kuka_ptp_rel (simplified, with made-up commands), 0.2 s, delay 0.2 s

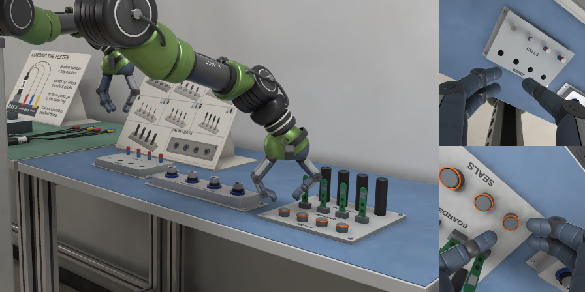R joints 4 -7 80 -35 -46 -122, 441 -292 41, 0 0 -100, -72 70 1, 32, tips 0 -25 129, 12 24 131, -12 24 131. L joints 21 3 91 40 -90 96, 486 300 167, -1 0 -100, 43 -90 0, 26, tips 0 22 145, 12 -21 147, -12 -21 147. Torso joints 836. Base. Camera -533 -1002 388, 72 66 -20, 68 -73 2

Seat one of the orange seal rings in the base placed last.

R: PTP_REL {A1 -0.05, A2 0.63, A3 -1.98, A4 -0.87, A5 1.06, A6 1.22}
R: GRIP(32.7)
L: GRIP(25.9)
